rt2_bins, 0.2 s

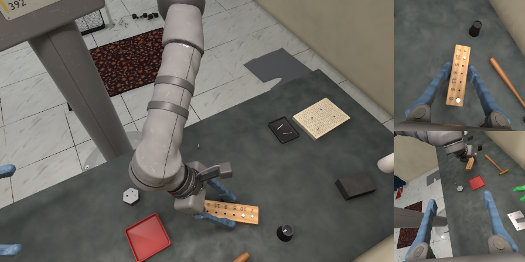R 515 -259 218, 14 77 -62, 92 -34 -21, 124. L 711 78 23, 41 39 -82, 69 -73 0, 44. Camera 848 -91 667, -46 33 -82, 63 78 -4

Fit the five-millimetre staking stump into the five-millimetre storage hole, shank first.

0 128 128 128 128 128 128 0 128 128 128 128 128 128 183
